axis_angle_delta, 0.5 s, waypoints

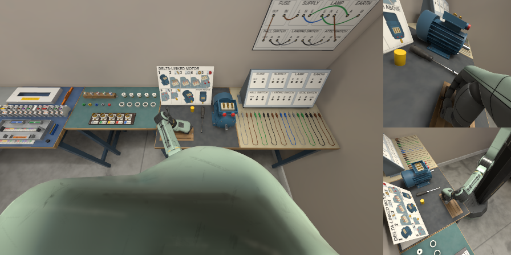R 532 218 13, 17 4 -99, 22 -97 0, 0, tips 22 46 129, 25 66 131, 8 52 84, -13 48 74. Base. Camera 92 20 914, 46 15 -88, 31 -95 0

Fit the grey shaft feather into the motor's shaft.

position: 0.0 -0.2 1.5; thumb: 0.1 0.5 -0.3; index: 0.1 -0.6 -0.3; middle: 0.0 0.0 -0.6; ring: 0.0 0.1 -0.5
base: 0.0 0.0 0.0
